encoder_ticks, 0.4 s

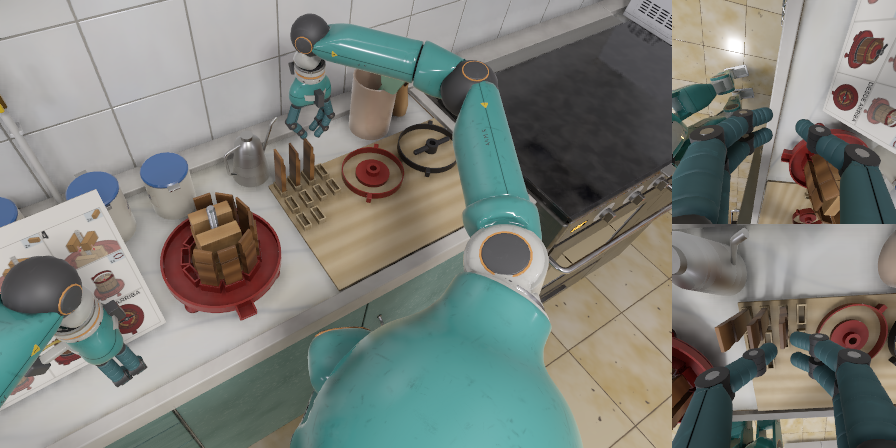R joints 91 75 -76 74 -81 90 -51, 538 -408 176, 0 -1 -100, -33 -94 1, 12, tips 0 -15 146, 12 14 147, -12 14 146. L joints 106 72 -78 118 -72 82 57, 399 166 222, 2 -9 -100, 98 -19 4, 22, tips 0 20 145, 12 -19 147, -12 -19 146. Torso joints 474. Base. Camera 27 196 924, 33 -48 -81, -77 -63 6
3086,2896,1187,2893,1123,3071,1469,12,0,-15,146,12,14,147,-12,14,146,3259,2868,1157,3387,1233,2986,2699,22,0,20,145,12,-19,147,-12,-19,146,474,0,0,2048

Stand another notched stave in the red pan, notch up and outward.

3064,2890,1181,2905,1109,3045,1486,17,0,-17,146,12,16,147,-12,17,146,3259,2868,1157,3387,1233,2986,2699,22,0,20,145,12,-19,147,-12,-19,146,474,0,0,2048
